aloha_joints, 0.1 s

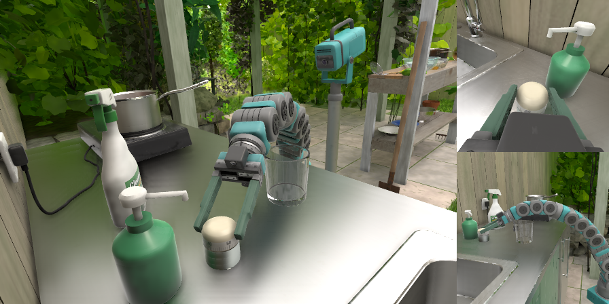R joints 34 10 -7 9 19 16 -5, 795 -255 970, 87 -27 -42, -29 -96 0, 54. Torso joints 197. Camera 1133 -195 1222, -93 -10 -36, -8 99 -8
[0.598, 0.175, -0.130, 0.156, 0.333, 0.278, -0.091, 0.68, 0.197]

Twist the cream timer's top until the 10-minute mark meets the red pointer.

[0.600, 0.178, -0.130, 0.150, 0.328, 0.289, -0.082, 0.56, 0.196]
